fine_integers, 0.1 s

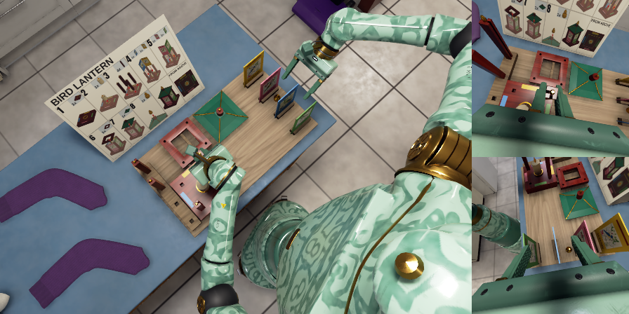R 353 -397 1057, 15 60 -79, 97 -24 0, 80. L 482 -65 1030, 60 -16 -79, -25 -97 0, 17. Base. Camera 278 56 1938, 12 -19 -98, -84 -54 0
35295,-39713,105663,-20807,-16275,-7186,7958,48241,-6508,103020,28684,-3616,9921,1717,0,0,0

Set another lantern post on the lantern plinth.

35288,-39705,105664,-20805,-16275,-7186,7958,48217,-6451,102378,28682,-3625,9931,22,20,-20,1
